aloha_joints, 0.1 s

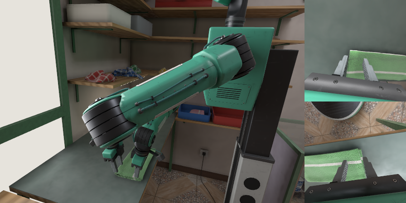R joints 41 -13 -91 72 31 -94 86, 382 201 847, 16 -15 -98, -2 99 -15, 41. L joints 60 43 -100 94 77 -61 -126, 486 208 849, -15 -14 -98, 3 -99 14, 40. Torso joints 824. Base. Camera 141 830 1387, 28 -92 -28, -95 -30 5
[1.053, 0.751, -1.742, 1.647, 1.339, -1.065, -2.191, 0.36, 0.711, -0.234, -1.593, 1.264, 0.550, -1.645, 1.508, 0.37, 0.824, 0.000, 0.000, 0.000]

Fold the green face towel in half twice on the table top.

[1.026, 0.722, -1.748, 1.596, 1.329, -1.048, -2.202, 0.36, 0.687, -0.236, -1.610, 1.224, 0.523, -1.598, 1.506, 0.37, 0.824, 0.000, 0.000, 0.000]
